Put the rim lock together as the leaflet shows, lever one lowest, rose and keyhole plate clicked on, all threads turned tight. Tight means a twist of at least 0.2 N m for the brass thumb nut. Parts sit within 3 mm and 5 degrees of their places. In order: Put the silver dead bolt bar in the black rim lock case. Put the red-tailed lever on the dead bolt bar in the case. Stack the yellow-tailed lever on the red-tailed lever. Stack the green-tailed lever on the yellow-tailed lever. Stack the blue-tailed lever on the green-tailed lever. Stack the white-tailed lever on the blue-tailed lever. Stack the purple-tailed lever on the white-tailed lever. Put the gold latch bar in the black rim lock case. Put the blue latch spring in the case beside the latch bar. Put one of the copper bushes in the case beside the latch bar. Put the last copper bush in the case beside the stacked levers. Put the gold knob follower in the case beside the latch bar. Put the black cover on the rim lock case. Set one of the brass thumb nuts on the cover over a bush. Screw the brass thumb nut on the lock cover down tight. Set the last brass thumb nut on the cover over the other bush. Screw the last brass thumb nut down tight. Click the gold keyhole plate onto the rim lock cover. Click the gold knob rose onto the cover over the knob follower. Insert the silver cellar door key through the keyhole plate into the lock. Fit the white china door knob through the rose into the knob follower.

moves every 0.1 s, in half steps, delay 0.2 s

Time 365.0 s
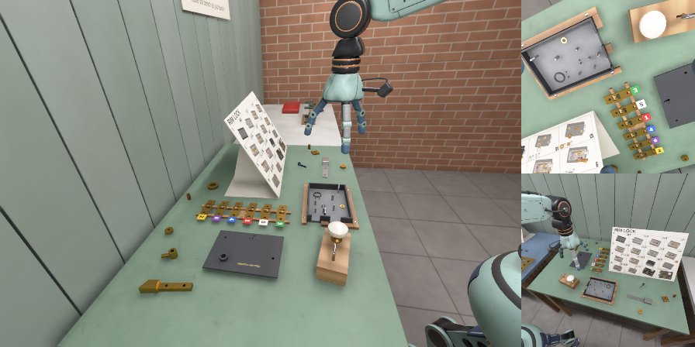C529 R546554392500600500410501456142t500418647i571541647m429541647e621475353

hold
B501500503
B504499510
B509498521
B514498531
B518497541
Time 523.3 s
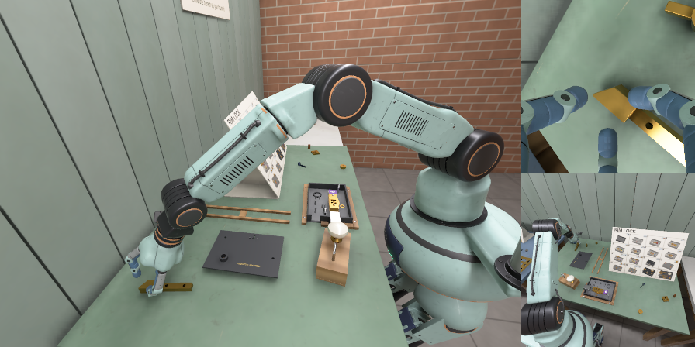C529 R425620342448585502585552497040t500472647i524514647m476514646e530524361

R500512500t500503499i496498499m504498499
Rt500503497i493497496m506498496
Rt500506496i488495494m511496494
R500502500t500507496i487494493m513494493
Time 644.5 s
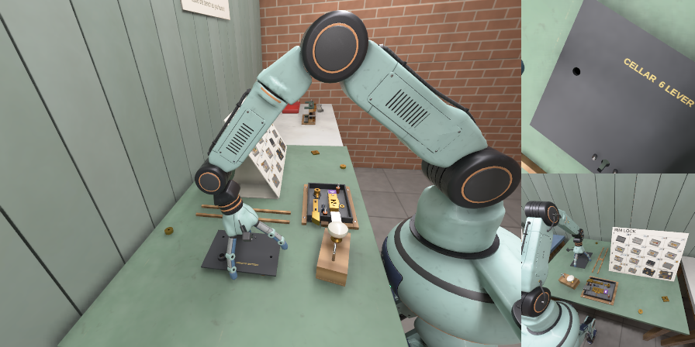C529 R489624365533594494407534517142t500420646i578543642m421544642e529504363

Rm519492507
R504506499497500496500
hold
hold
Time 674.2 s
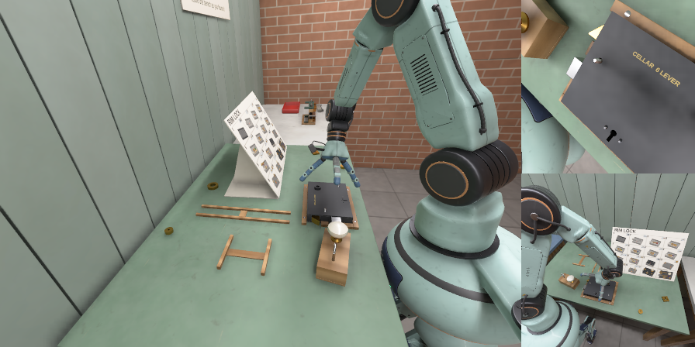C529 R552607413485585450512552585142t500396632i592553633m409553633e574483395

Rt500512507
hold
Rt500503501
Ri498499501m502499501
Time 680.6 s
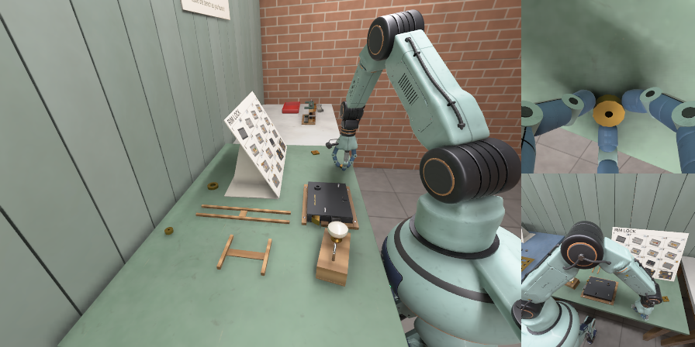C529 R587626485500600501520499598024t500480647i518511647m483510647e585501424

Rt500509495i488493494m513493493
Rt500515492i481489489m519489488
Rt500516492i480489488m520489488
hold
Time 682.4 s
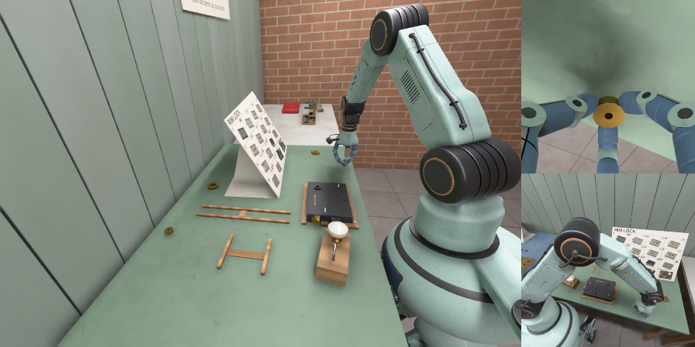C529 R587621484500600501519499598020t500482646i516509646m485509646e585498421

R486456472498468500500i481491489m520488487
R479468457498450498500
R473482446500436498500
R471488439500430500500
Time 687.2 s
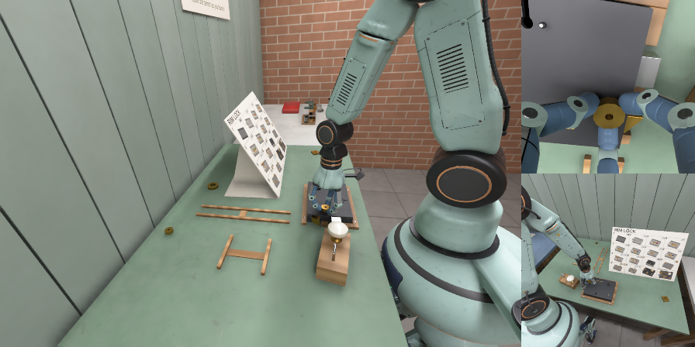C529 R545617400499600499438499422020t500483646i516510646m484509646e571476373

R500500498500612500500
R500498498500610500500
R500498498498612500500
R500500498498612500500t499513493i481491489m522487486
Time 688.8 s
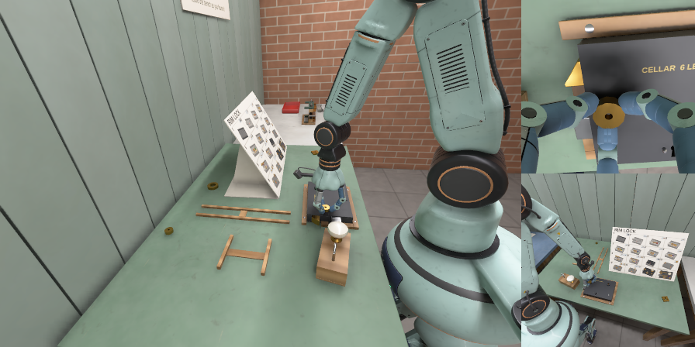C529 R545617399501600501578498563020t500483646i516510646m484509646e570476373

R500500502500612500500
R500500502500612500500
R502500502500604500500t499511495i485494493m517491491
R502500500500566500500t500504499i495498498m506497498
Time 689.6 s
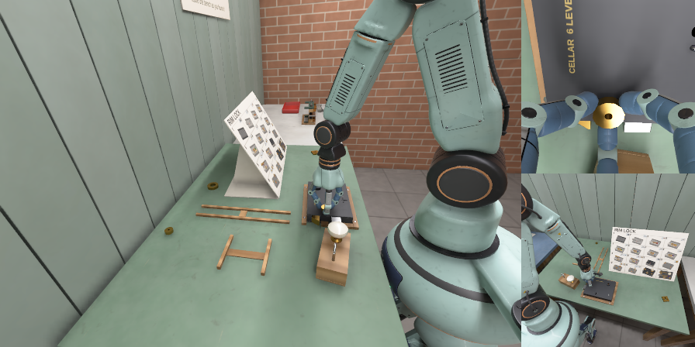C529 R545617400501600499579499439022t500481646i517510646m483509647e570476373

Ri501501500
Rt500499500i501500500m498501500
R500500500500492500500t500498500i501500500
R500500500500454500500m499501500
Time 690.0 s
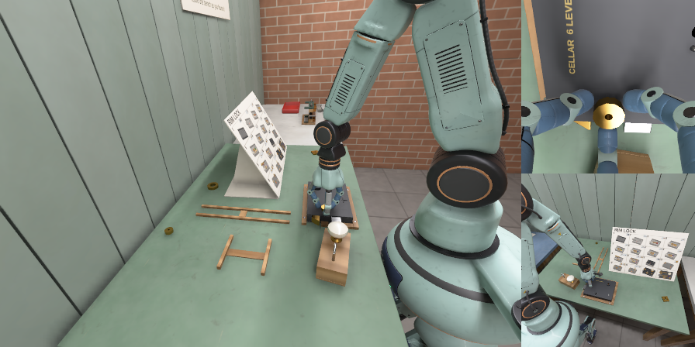C529 R545617400501600499579499439029t500477646i519512646m480511647e570476373

R500500500500414500500i501501500
R502498500500396500500
R502498500498390502500
R500500500498390502500
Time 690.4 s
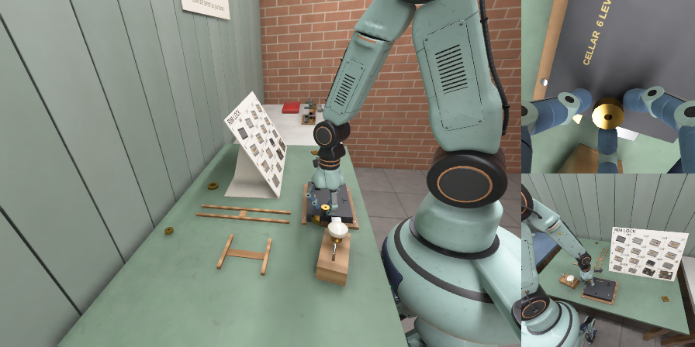C529 R545617400501600500599499487032t500476646i520512646m479512647e570476373

R500500500500390502500
R500500498500390502500
R500500498500390500500
R500498500500390500500
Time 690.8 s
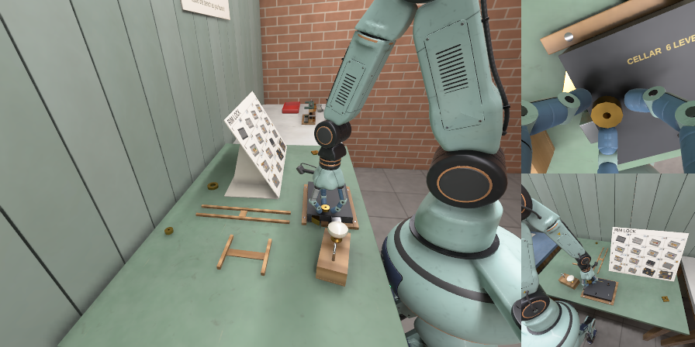C529 R545617399500600500577500564032t500476646i521513646m479512647e570476373

R500498500500390502500
R500500500500392502500
R500500500500392500500
R500500500500390500500
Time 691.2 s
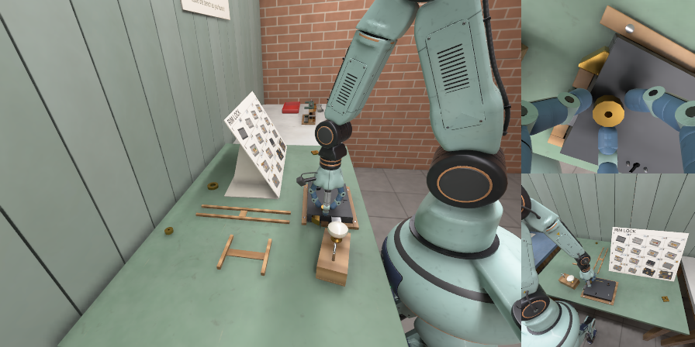C529 R545617399500600500515500599032t500476646i521513646m479512647e570476372

R500500500500390500500
R500500500500388500500
R500500500500390500500
R500500500500392500500
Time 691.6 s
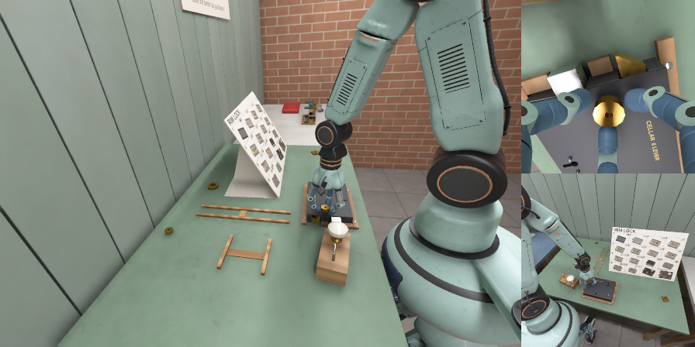C529 R545617399500600500437500578032t500476646i521513646m479512647e570476372

R500500500500392500500
R500500500500390500500
R500500500502390500500
R500500500502390500500
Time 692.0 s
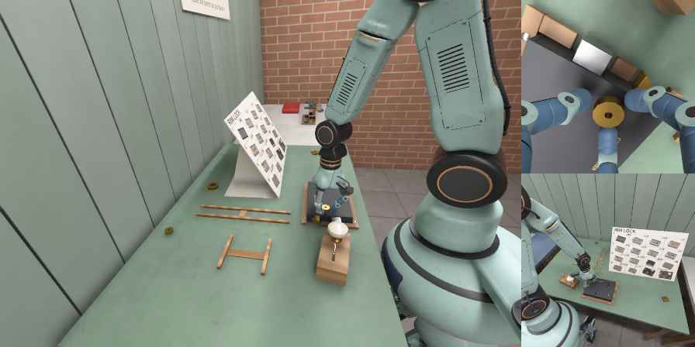C529 R545617399500600500400500508032t500476646i521513646m479512647e570476372

R500500500500392500500
R500500502500390500500
R500500502500390500500
R500500500500392500500
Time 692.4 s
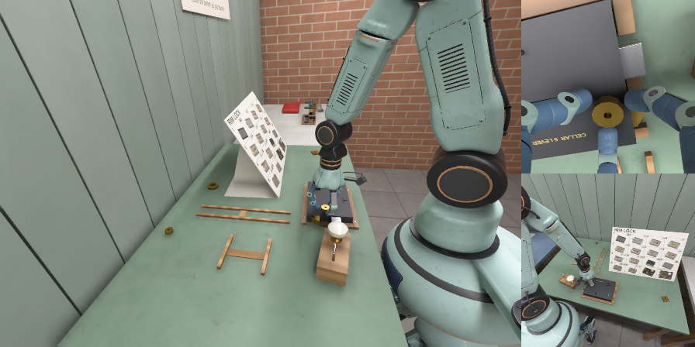C529 R545617399500600500427500432032t500476646i521513646m479512647e571476372

R500500500500392500500
R500500500500392500500
R500500500500400500500
R500500500500436500500
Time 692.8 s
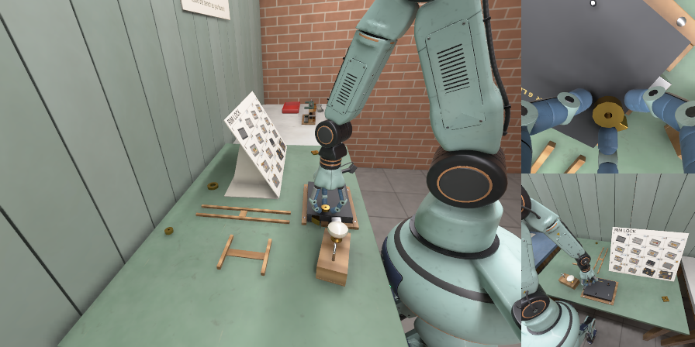C529 R545617400500600500510500401032t500476646i521513646m479512647e570476373

R500500500500478500500
hold
hold
Rt500505500i497498500m505497499
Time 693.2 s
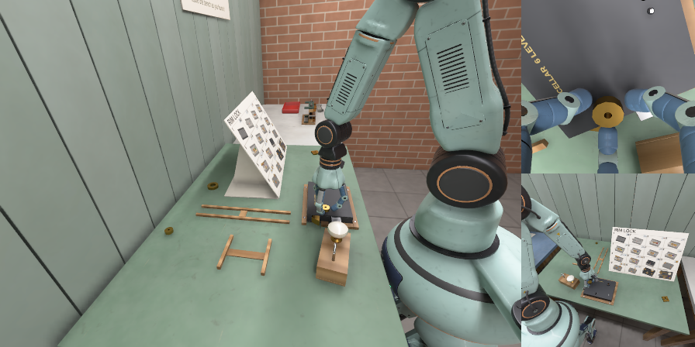C529 R545617400500600500538499407032t500476646i521513646m479512647e570476373

hold
Rt500505500i497498500m505498500
Rt500505500i497498500m500501500
Rt500499500i497498500
Ri497498501m499500500
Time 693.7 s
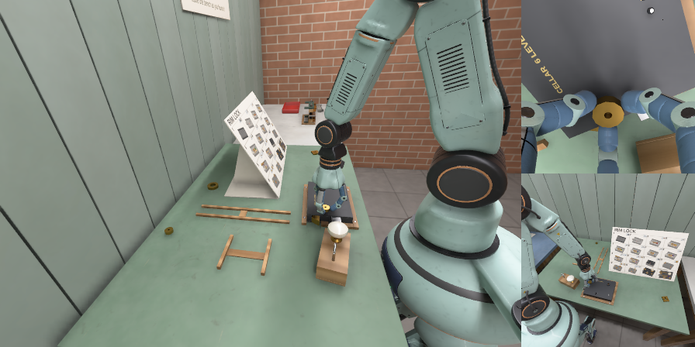C529 R545617400500600500538500407025t500480647i518511646m482510647e570476373

Rt500504499i498498499m504497499
Rt500511496i490494495m512493495
R500502500500508500500t500512496i489494494m513493494
R500502498500548500500t500512495i488493493m513493493
R500500498502592500500t500512494i487492492m514492492
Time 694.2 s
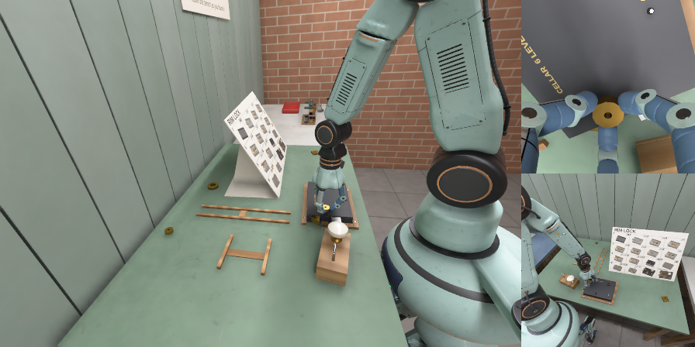C529 R545617400500600500537500407021t500482647i516509646m483510646e570476373

R502500498502612500500t500514494i484492491m515491492
R500500498500618500500t500515493i482491490m517490491
R500500498500616500500t500517491i481490488m518489489
R500500498500616500500i481490489
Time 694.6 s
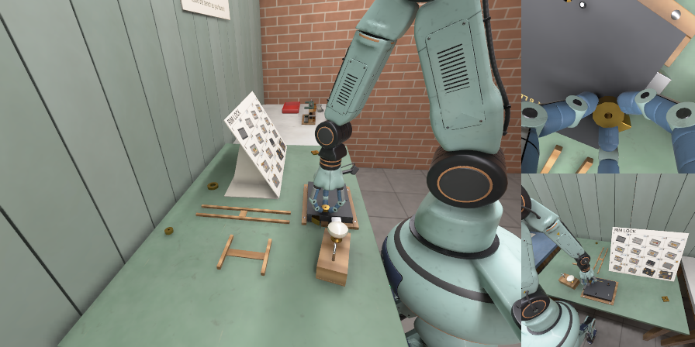C529 R545617400500600501471501404020t500482647i516508646m484510646e570476372

R500500498500618500500
R500500498500616500500t500517492
R500500498500616500500
R500500500498616502500
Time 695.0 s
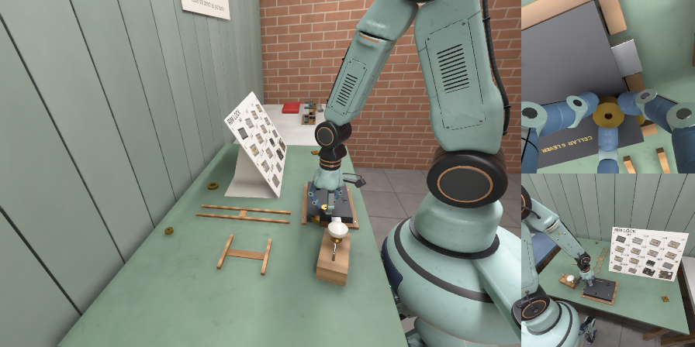C529 R545617399501600501408501461020t500482646i515509646m484509646e570476372

R500500500498616502500
R498500500500618500500
R498500500500618500500
R500500500500616500500
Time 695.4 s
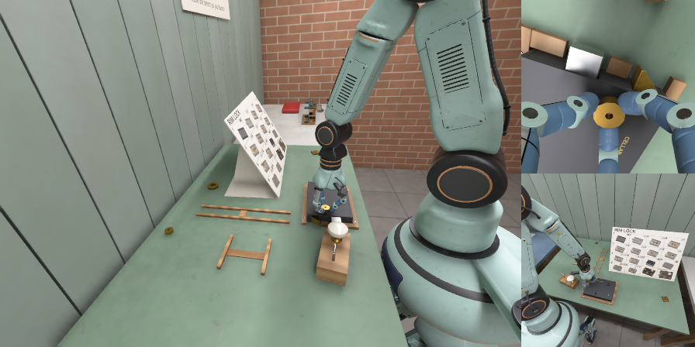C529 R545617399500600500411500546020t500483646i515509646m484510646e570476373

R500500500500618500500
R500500500500616500500i482490490
R500500500500616500500i481490489
R500500500500618500500
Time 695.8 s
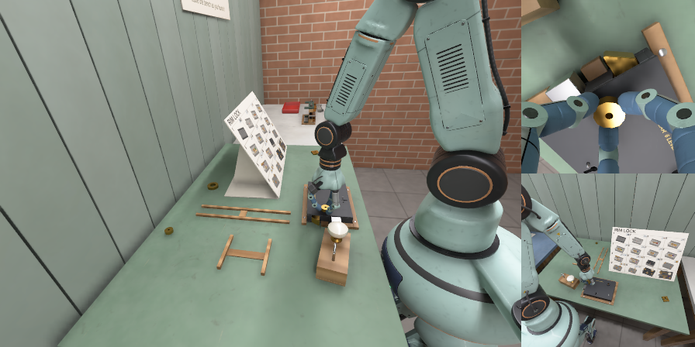C529 R545617399500600500479500598020t500483646i516509646m484510646e570476373

R500500500500616500500
R500500500500614500500
R502500500500618500500
R502500500500618500500
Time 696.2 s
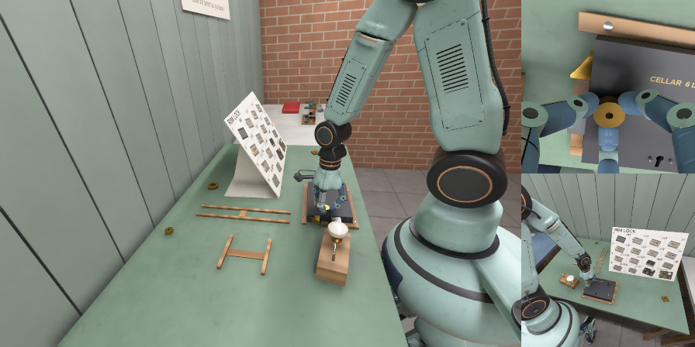C529 R545617399500600500570500572020t500483646i516509646m484510646e570476373

R502500500500618500500m518490490
R502500500500616500500
R502500500500616500500
R502500500500610500500t500513494i485492492m514493493
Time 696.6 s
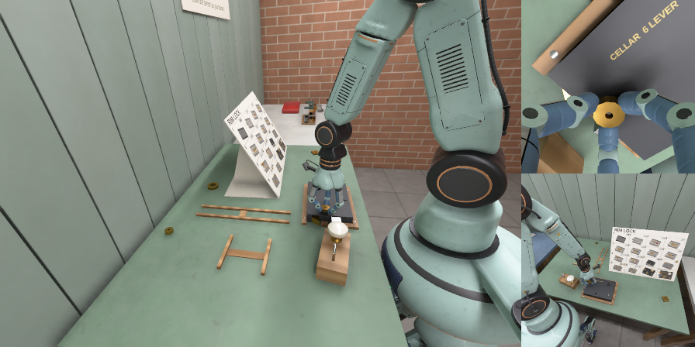C529 R545617399500600500600500503020t500483646i516509646m484509646e570476373

R502500500500568500500t500504498i495497498m505497498
R502500498500526500500t500499500i501501500m499500500
Rt500497500i503502500m497501500
Rt500496500i503503500m496502500
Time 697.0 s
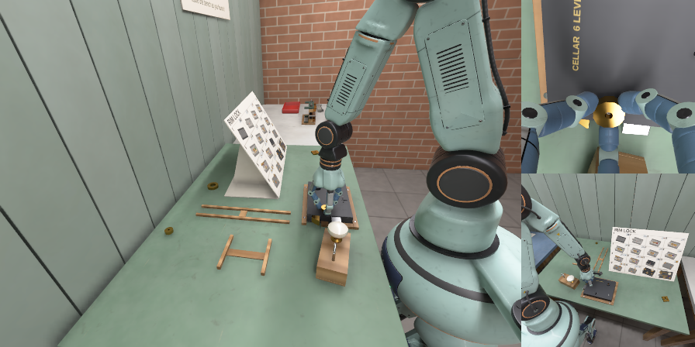C529 R545617400499600500582501443021t500481647i516509646m484510646e570476373

hold
Rm499501500
Rt500499500i501501500m499500500
R500500500500492500500t500499500m499500500
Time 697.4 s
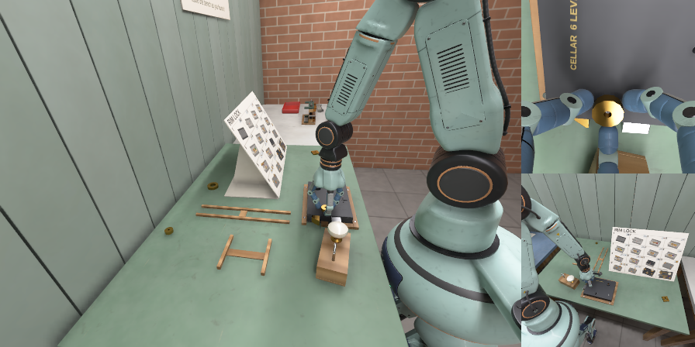C529 R545617399499600500582501443030t500477647i520512646m480512646e570476372

R500500500500454500500t500499500i501500500
R500500500500414500500
R500500500500394500500
R500500500500392500500
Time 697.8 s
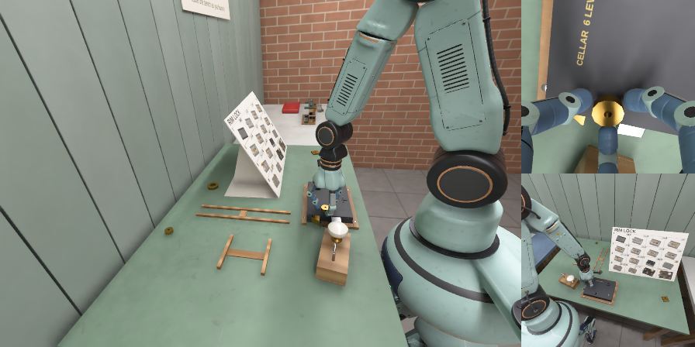C529 R545617399499600500596501474032t500476647i521512646m479512646e570476373

R500500502500390500500
R500500502500390500500
R500500500500392500500
R500500500500390500500
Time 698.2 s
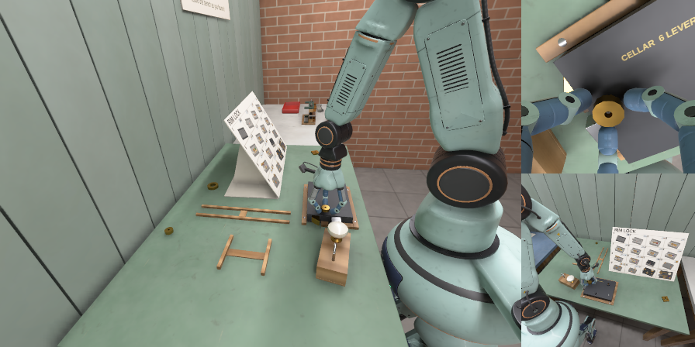C529 R545617399500600500590500543032t500476647i521512646m479512646e570476373

R500500500500390500500
R500500500500390500500
R500500500500390500500
R500500500500392500500
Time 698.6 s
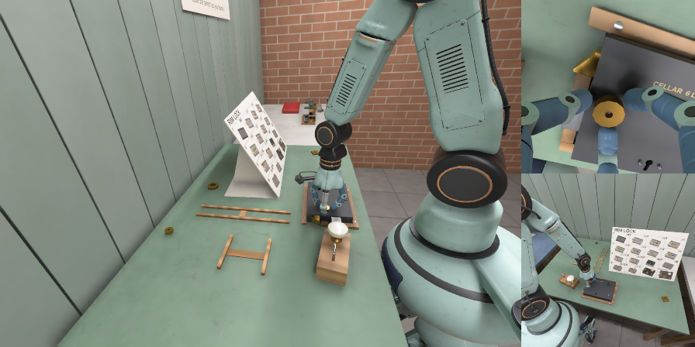C529 R545617399500600500530500596032t500476647i521512646m479512646e570476373

R500500500500390500500
R500500500500388500500
R498500500500392500500
R498500500500392500500
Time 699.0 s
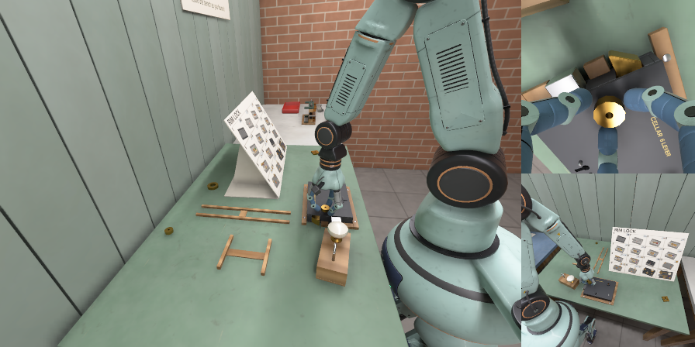C529 R545617399500600500450500586032t500476647i521512646m479512646e570476373

R500500500500392500500
R500500500500392500500
R500500500500392500500
R500500500500390500500
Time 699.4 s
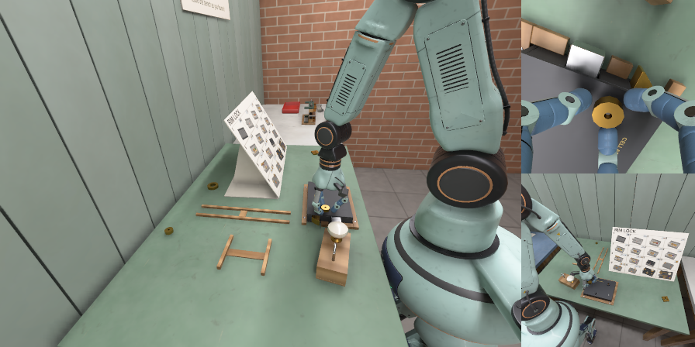C529 R545617399500600500403500523032t500476647i521512646m479512646e570476373

R500500500500392500500
R500500500500390500500
R500500500500390500500
R500500500502390500500
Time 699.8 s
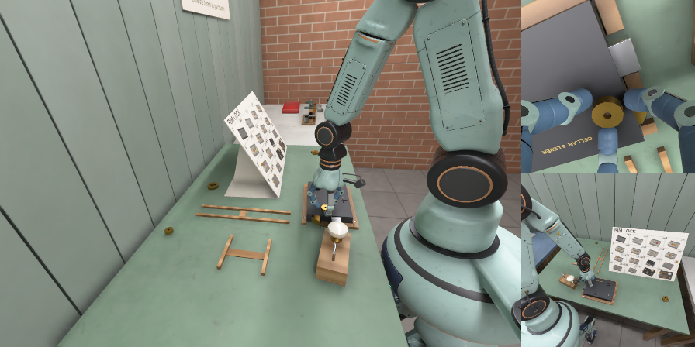C529 R545617399500600500417500445032t500476647i521512646m479512646e570476373

R500500500502390500500
R500500500500390500500
R502500500500390500500
R502500500500398500500
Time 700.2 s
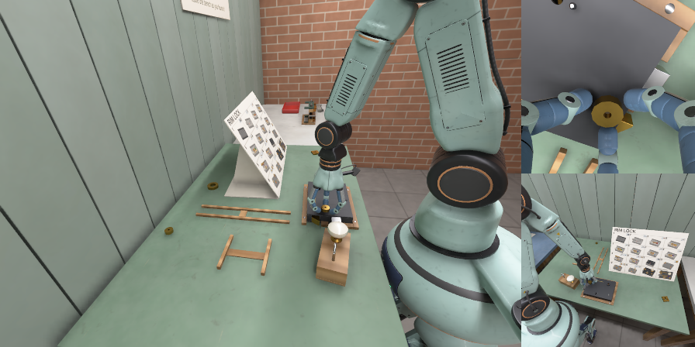C529 R545617399500600501485501401032t500476647i521512646m479512646e570476372

R500500500500436500500
hold
hold
R500500500500500500500
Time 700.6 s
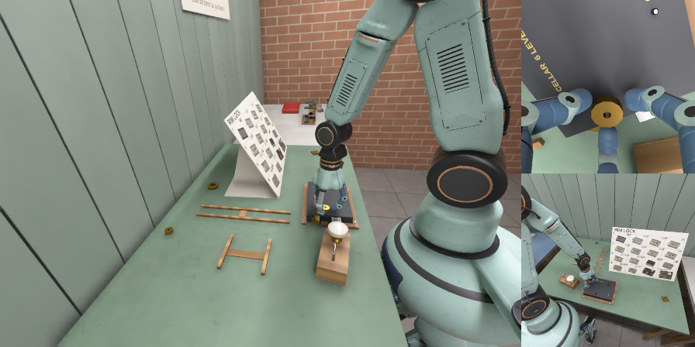C529 R545617399500600500542500409032t500476647i521512646m479512646e570476373

hold
Rt500505500i496498501m503498501
hold
Rt500506500i495497500m504498500
Rt500503500i494497500m505497500
Rt500500499i497498499m505497499
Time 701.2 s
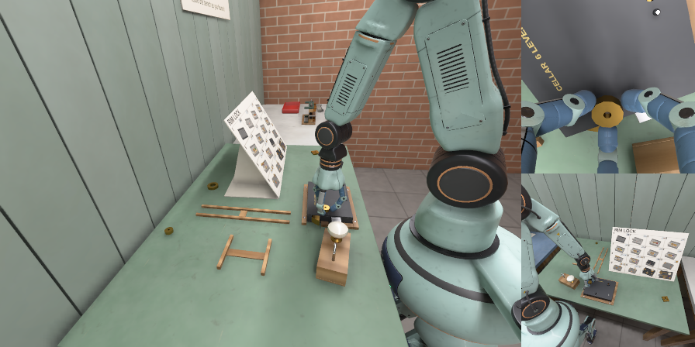C529 R545617399500600500543500410024t500480647i517510647m482510647e570476373

Rt500505498i494496497m505497498
Rt500512495i487492492m513493493
Rt500518492i480489488m519489488
R500500500500508500500t500518491i480488487m520489487
R500500500500546500500m519488488
R500498500500586500500
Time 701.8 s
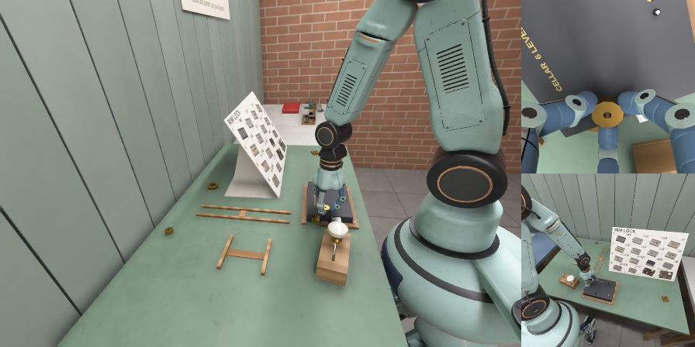C529 R545617399500600500543500410020t500482647i515509647m484509647e570476373

R500498500500604500500t500516492
R500498500500608500500
R500498500498610500500
R500498500498610500500
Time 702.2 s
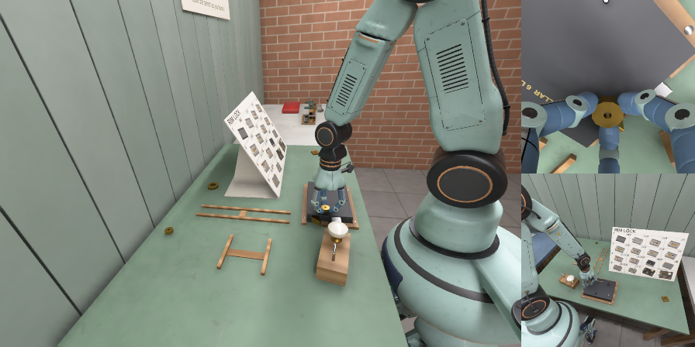C529 R545617399500600501481501402020t500482646i515509646m485510646e570476373

R500498500500610500500
R502498500500610500500m517487489
R502498500500610500500
R502498500500610500500
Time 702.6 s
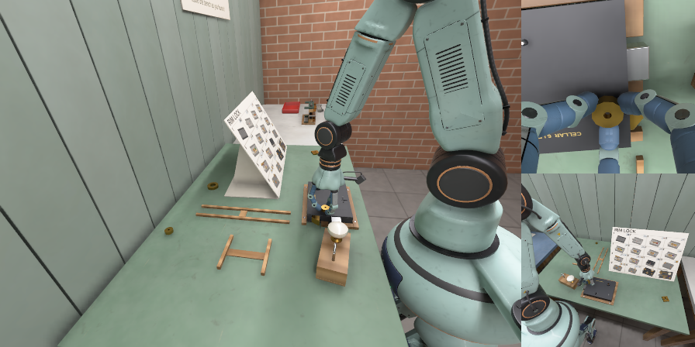C529 R545618399500600500415500447020t500482646i515509646m485510646e570476373

R500498500500610500500
R502498500500610500500
R502498500500610500500
R502500500500610500500i481487488m518486488
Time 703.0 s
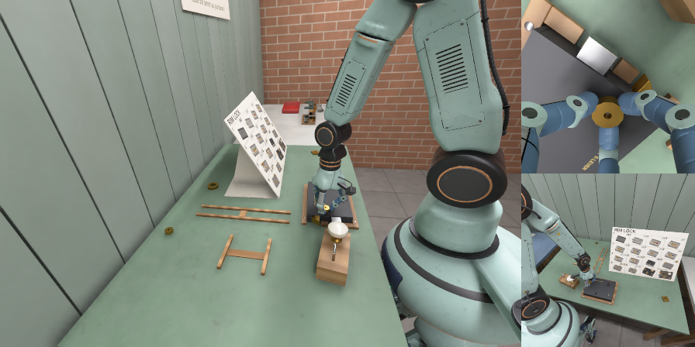C529 R545618399500600500401500517020t500482646i515509646m485510646e570476373

R502500500498608500500
R502498498500610500500
R502498498500610500500
R502500498500608500500
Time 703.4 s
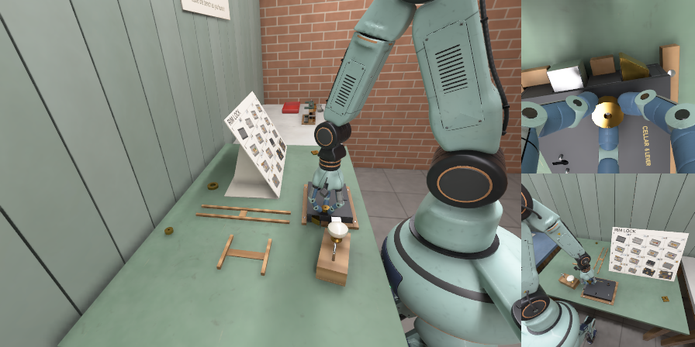C529 R545618400500600500445500583020t500482646i515509646m485509646e570476373

R502500498500608500500
R500498498500610500500
R500498498500610500500
R500500498500610500500i482486488
